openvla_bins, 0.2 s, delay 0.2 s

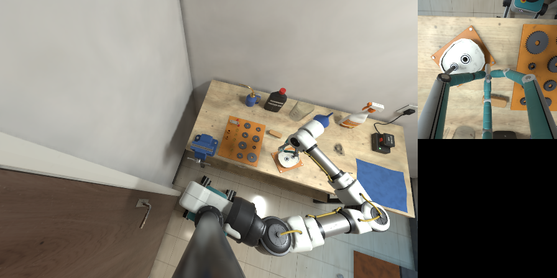R 463 67 998, 1 36 93, -69 -67 26, 9, tips 0 -10 199, 10 7 200, -9 6 199. Base. Camera 1096, -1 -36 -93

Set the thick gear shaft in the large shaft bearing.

135 135 135 128 129 126 13 128 128 128 128 128 128 128 128 128 128 128 128
